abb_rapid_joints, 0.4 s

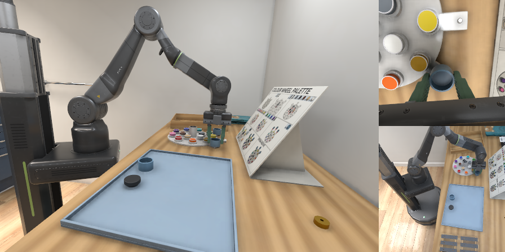R joints 17 44 76 0 60 -79, 566 -224 32, 0 0 -100, 88 -48 0, 43. Torso joints 355. Camera 227 -847 249, 32 92 -22, 95 -32 5
MoveAbsJ [17.1,43.8,76.3,0.0,59.6,-78.7], vmax, fine, tool0;
g_MoveTo 42.9;
Set_torso [354.8];

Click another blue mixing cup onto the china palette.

MoveAbsJ [17.2,43.6,76.4,0.0,59.7,-79.2], vmax, fine, tool0;
g_MoveTo 58.3;
